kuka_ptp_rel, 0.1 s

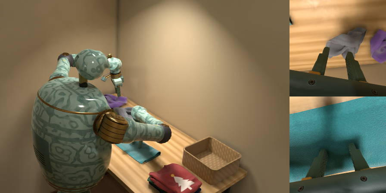R joints 74 4 -90 81 99 -102 107, 438 41 24, -1 1 -100, -4 100 1, 46. L joints 114 61 -109 99 119 -92 44, 525 358 213, 17 1 -99, 34 94 7, 35. Torso joints 319. Base. Camera -548 -1109 1041, 60 68 -42, 76 -64 6

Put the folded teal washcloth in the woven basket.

R: PTP_REL {A1 -0.15, A2 -0.07, A3 -0.01, A4 -0.23, A5 -0.20, A6 0.14, A7 -0.20}
